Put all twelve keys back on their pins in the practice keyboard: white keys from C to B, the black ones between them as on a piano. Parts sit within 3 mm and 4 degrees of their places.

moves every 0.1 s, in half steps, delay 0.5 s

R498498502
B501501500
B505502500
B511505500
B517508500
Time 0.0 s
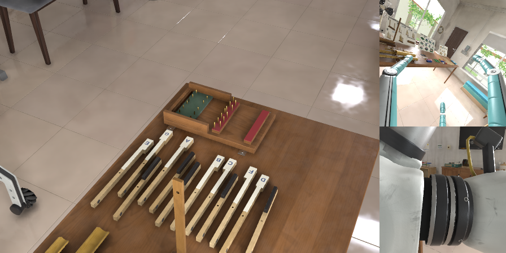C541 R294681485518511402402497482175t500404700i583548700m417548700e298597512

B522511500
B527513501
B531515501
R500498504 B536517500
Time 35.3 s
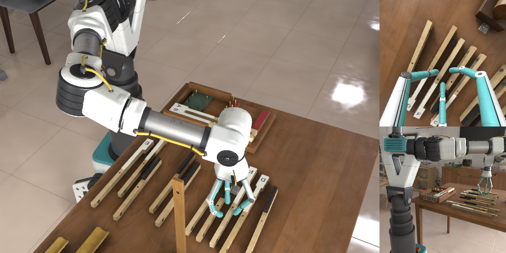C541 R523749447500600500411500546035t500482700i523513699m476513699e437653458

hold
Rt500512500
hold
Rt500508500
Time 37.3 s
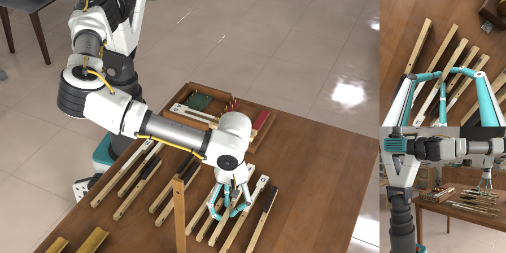C541 R523748447500600500411500546028t500493700i524513701m477514700e436652458

R508482606500454502500e518488502
R510492603502454502500e522488502
R508496604502454502500e526488503
R508496604502454500500
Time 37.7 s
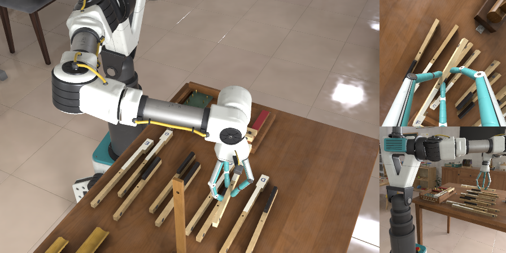C541 R523733456501600500406501533028t500493700i524513701m477514700e434649458

R508496606500454500500
R508498606500454500500
R508498606502456500500
R508496604502454500500
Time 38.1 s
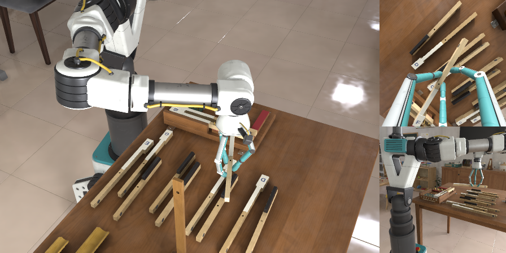C541 R525730472501600500401501510028t500493700i524513701m477514700e437647458

R508496604502456500500e554488513
R508498604500454500500e556484515
R508498606500454500500
R508498606502454500500
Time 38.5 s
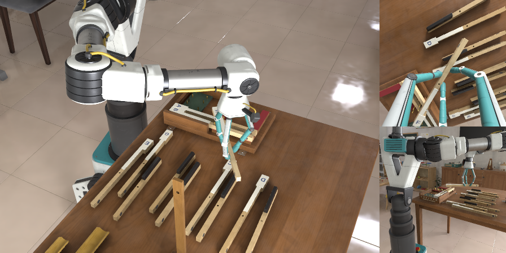C541 R526730489500600500402500482028t500493700i524513701m477514700e443645459

R508498606502456500500
R508498604502456500500
R508496604500456500500e571490531
R508498602500456500500e572490535
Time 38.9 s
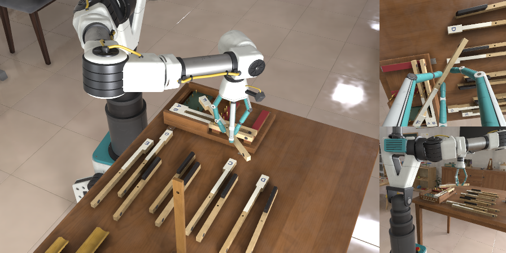C541 R528730509500600500412500453028t500493700i524513701m477514700e456642463

R509500594500458498500e566488536
R508506582502464498500
R504518560502474500500
R502526540502484500500
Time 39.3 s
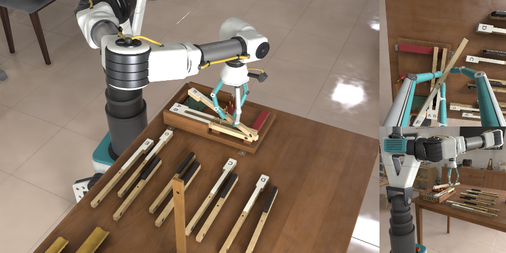C541 R530730527500600501427500431028t500493700i524513701m477514700e468640468

R500522520
hold
hold
hold
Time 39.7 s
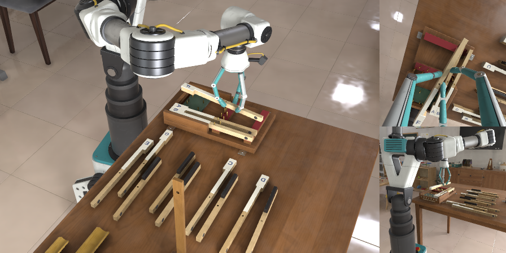C541 R531731541500600500444500417028t500493700i524513701m477514700e478638473

R498498502500498500500
hold
hold
R498500504494498497500
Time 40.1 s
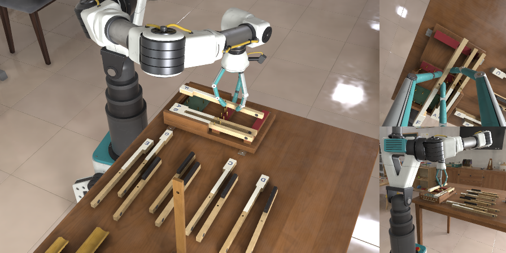C541 R531735546500600501450501413028t500493700i524513701m477514700e482640475

R499502506489496495500
R499506506
R498508504494498499500
R498510502
